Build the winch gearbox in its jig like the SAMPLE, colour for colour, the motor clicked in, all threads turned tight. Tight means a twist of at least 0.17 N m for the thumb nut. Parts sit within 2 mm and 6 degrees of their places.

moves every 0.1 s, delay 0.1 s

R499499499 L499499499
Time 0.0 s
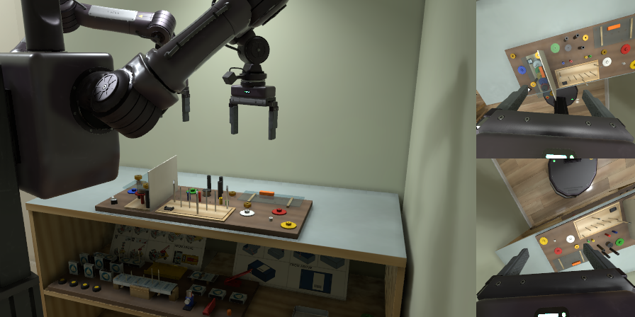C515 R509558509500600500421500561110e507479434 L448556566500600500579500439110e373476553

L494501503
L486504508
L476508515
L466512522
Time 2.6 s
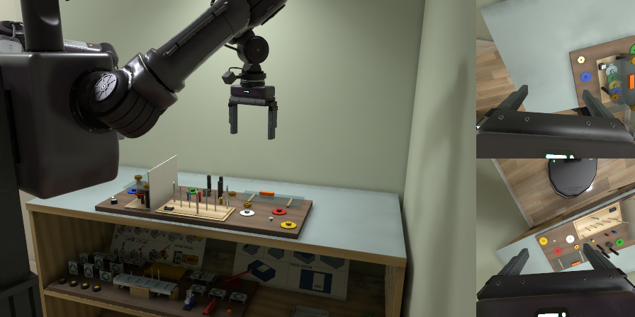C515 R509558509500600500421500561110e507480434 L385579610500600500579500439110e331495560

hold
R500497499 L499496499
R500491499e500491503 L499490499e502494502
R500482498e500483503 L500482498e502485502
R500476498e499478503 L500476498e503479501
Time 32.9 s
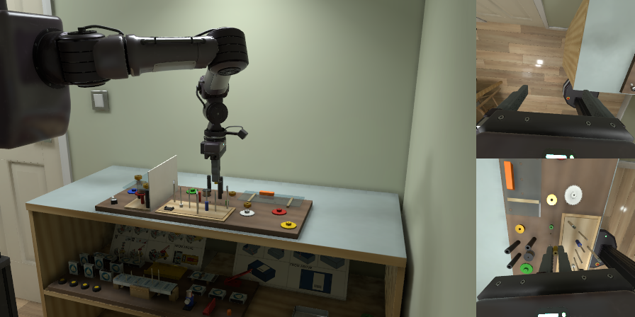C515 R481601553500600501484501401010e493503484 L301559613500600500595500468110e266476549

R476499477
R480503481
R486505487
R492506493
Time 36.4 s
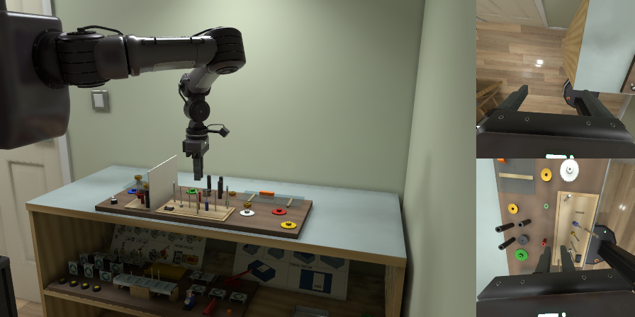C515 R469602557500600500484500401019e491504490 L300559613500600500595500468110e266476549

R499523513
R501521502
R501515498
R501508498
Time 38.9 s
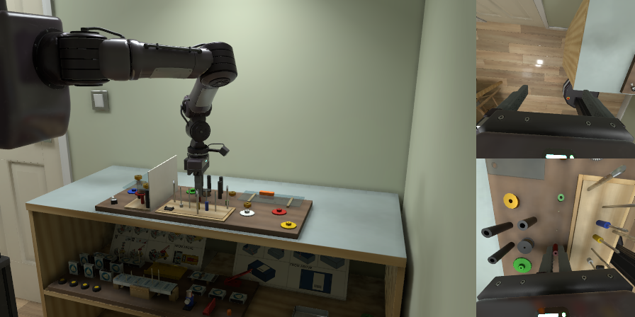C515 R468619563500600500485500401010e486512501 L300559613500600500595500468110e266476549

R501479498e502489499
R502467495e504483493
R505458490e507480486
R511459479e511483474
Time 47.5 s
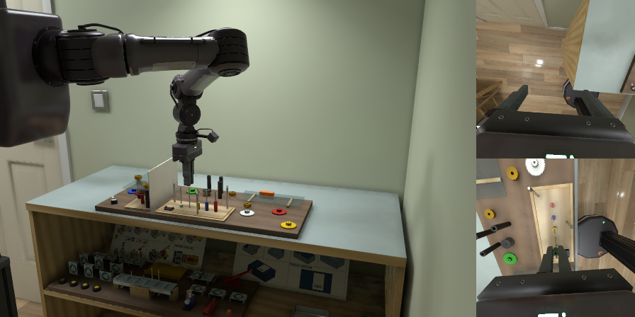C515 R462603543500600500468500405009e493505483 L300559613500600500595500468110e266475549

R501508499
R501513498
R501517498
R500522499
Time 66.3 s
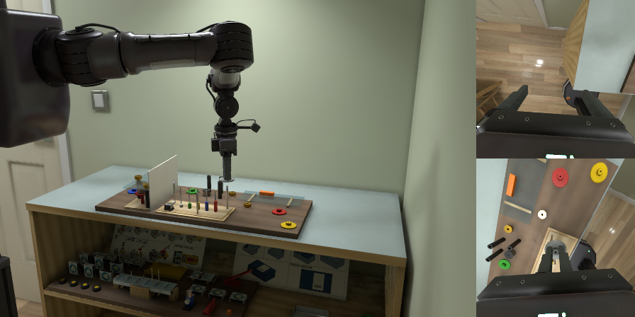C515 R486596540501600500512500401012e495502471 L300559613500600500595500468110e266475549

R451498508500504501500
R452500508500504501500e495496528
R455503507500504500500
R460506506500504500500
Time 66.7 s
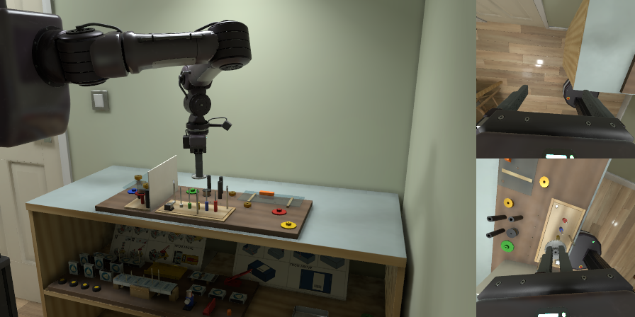C515 R468596544501600500507500400012e494501478 L301559613500600500595500468110e266475549

R469510504500503501500
R478512503500502501500
R488512501
R495511500
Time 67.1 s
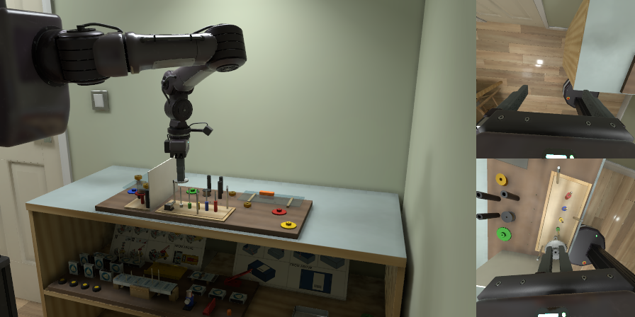C515 R455600546500600500503500400012e492502488 L300559613500600500595500468110e266475549

R499506499
hold
hold
hold
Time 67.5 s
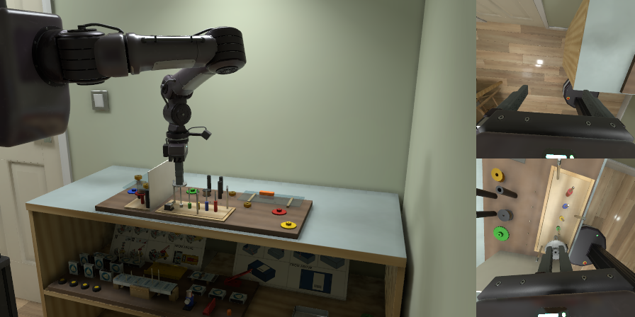C515 R455603546500600500502500400012e492503489 L300559613500600500595500468110e266475549

hold
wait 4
R501503499
R502507499501501500500
R502510499
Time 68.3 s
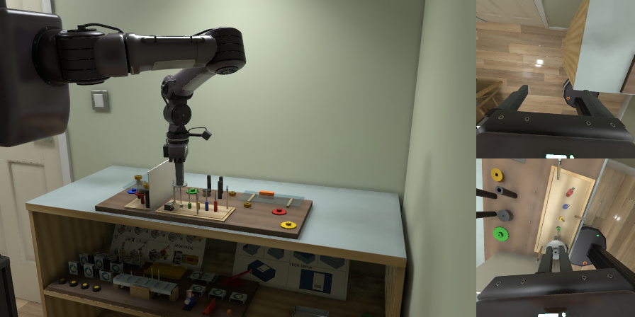C515 R455604546500600500502500400012e492504489 L300559613500600500595500468110e266475549

R501513499
R500519499
R500524499e497506510
R500523499e496506510
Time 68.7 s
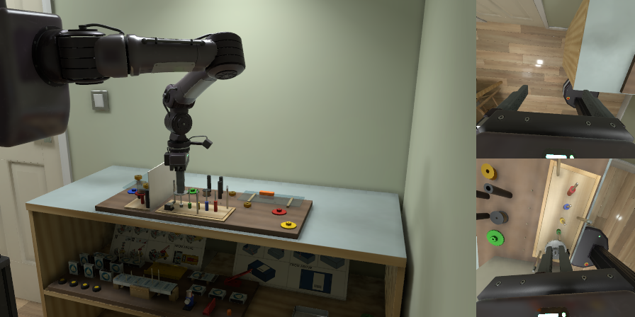C515 R455611546500600500502500400012e491506490 L300559613500600500595500468110e266475549

R500518499
R500511498
R500505499500500500510
R500502499500500500509
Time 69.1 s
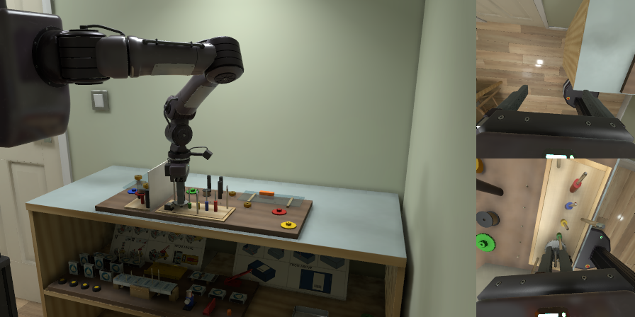C515 R455618546500600500502500400012e490509493 L300559613500600500595500468110e266475549

R500500498
hold
hold
hold
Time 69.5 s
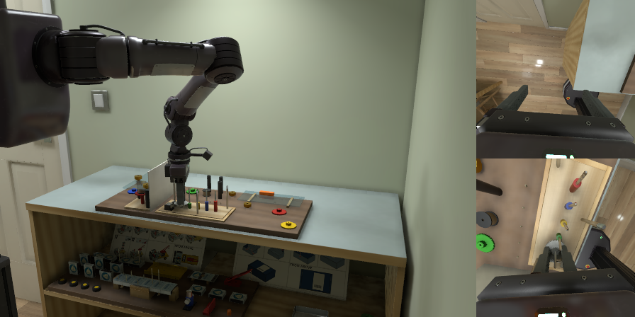C515 R455619546500600500502500400021e490509493 L300559613500600500595500468110e266475549

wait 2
R500491499
R500480499
R500467499499500500500
R501460502499500500505
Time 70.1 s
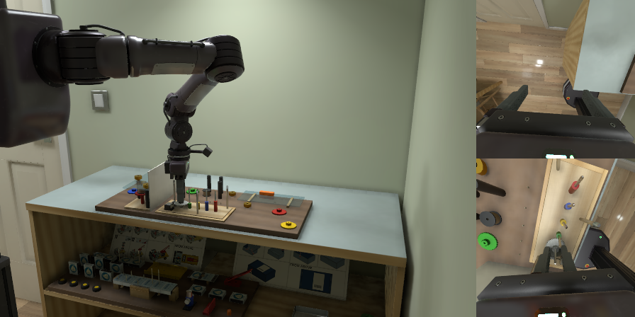C515 R455613546500600500502500400021e491506491 L300559613500600500595500468110e266475549

R502469519
R505484537
R506494548e483495537
R506499551e478497541
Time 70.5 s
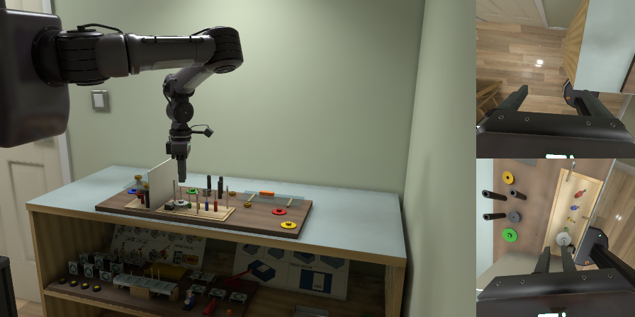C515 R457602554500600500502500400026e489503495 L300559613500600500595500468110e266475549

R506499551
R505501548
R504509540
R504519530
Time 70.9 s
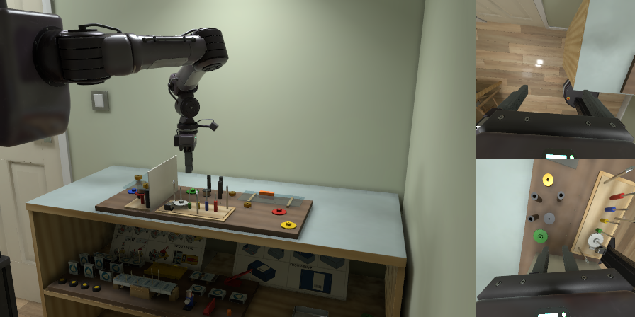C515 R459602577500600499502499400026e479503512 L300559614500600500595500468110e266475549

R503528515
R502531503
R502526498
R501516498
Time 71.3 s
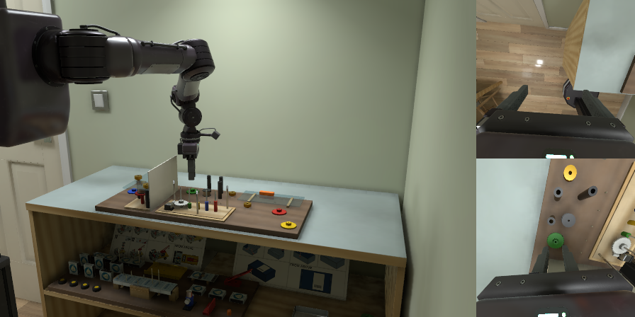C515 R460613586500600499502499400026e471510520 L300559614500600500595500468110e265475549

R500507498
R500502498
hold
hold
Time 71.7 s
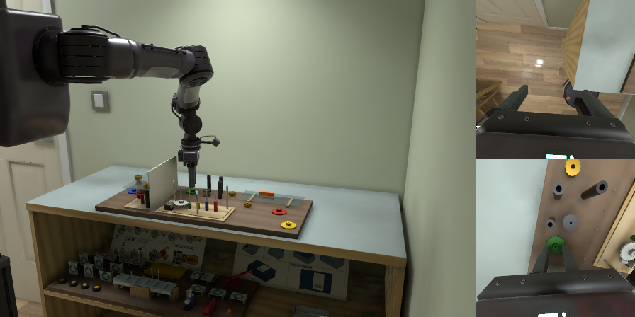C515 R460618586500600499502499400026e470513521 L300559613500600500595500468110e265475549

hold
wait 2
R501499497
hold
hold
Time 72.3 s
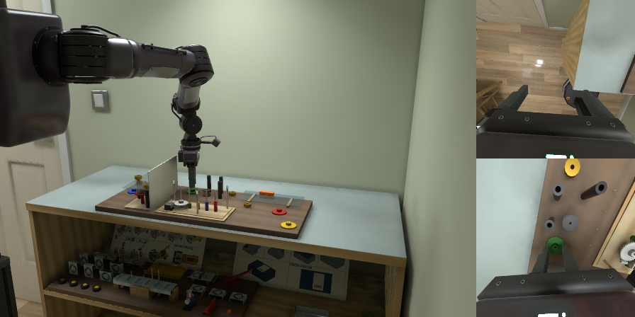C515 R460618586500600499502499400026e470513521 L300559613500600500595500468110e265475549

hold
R500505499501499500500
R500510499
R500512498
R501509499
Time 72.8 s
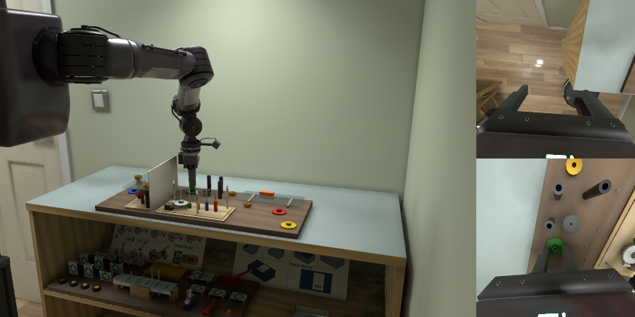C515 R460620586500600500503500400026e470514521 L300559613500600500595500468110e265475549

R500505498
R500501498
hold
R500499499500500500474
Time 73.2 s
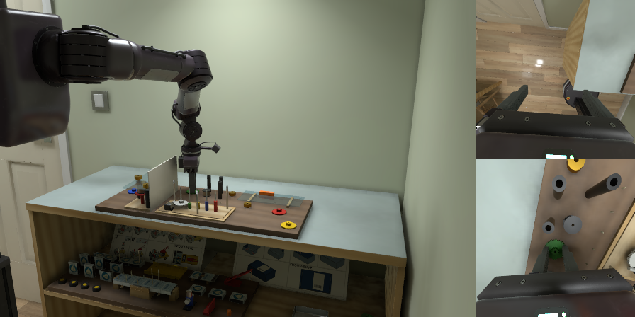C515 R460623586500600500503500400026e469516521 L300559613500600500595500468110e265475549

hold
R500500498
R501500498
hold
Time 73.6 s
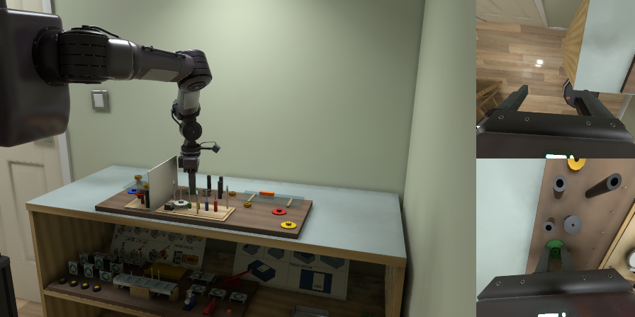C515 R460623586500600500503500400013e469516521 L300559613500600500595500468110e265475549

hold
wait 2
R500491498
R500482498500500501500
R500470498e504483498
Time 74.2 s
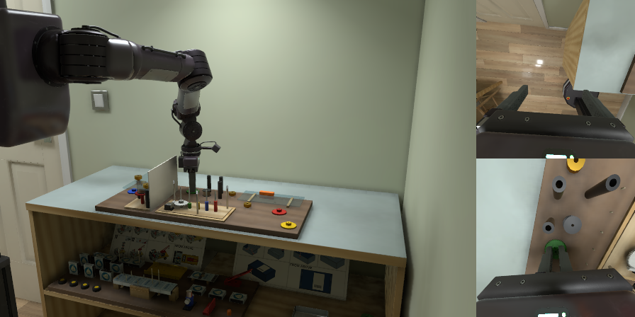C515 R460620586500600500503500400012e470514520 L300559613500600500595500468110e265475549

R501462496e506478496
R501459488e512476490
R501463476
R502476463
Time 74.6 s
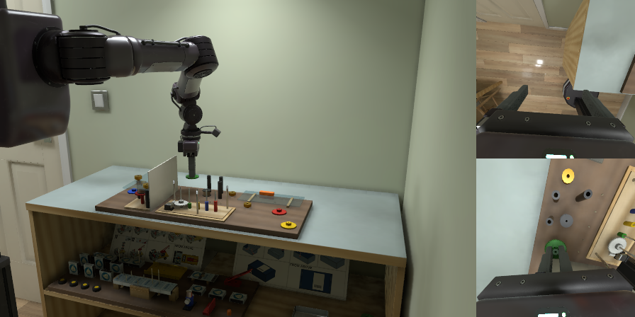C515 R460605583500600500503500400012e477503514 L300559614500600500595500468110e265475549

R503490453
R503498450500501500500
R503499451
R502500454
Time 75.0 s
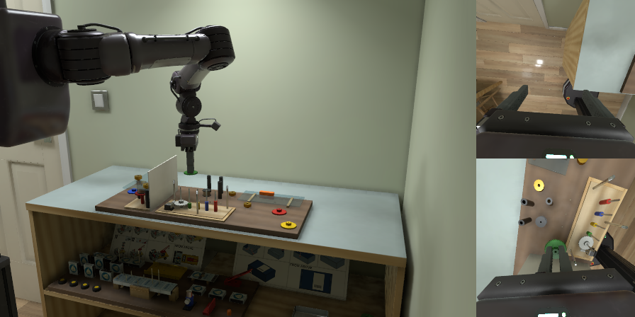C515 R461600566500600501502501400012e486502501 L300559613500600500595500468110e265475549

R501500459e511499472
R501501466
R501502473
R501505483
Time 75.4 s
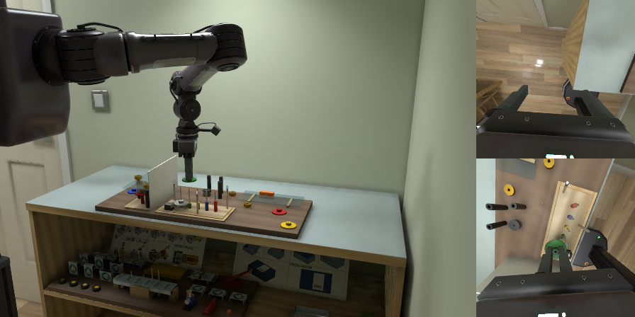C515 R462600548500600501502501400012e492502486 L300559613500600500595500468110e266475549

R500507492
R500505497
hold
hold
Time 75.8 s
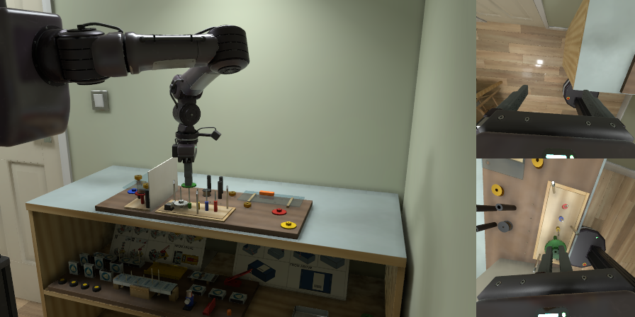C515 R462603543500600500502500400012e493503483 L300559613500600500595500468110e266475549

hold
hold
hold
R500500500
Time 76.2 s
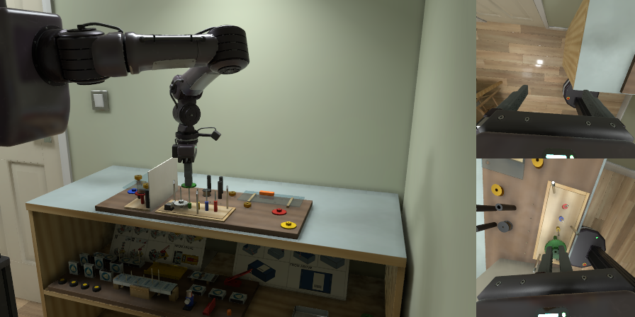C515 R462603543500600500502500400012e493503483 L300559613500600500595500468110e266475549

hold
hold
hold
R500502499
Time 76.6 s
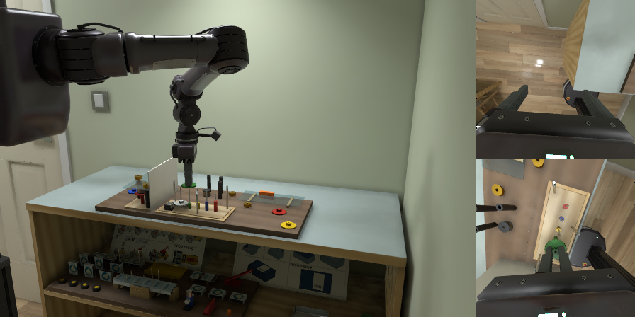C515 R462603544500600500502500400012e493503483 L300559613500600500595500468110e266475549

R500506499
R499510498499500500500
R500513498
R500518499
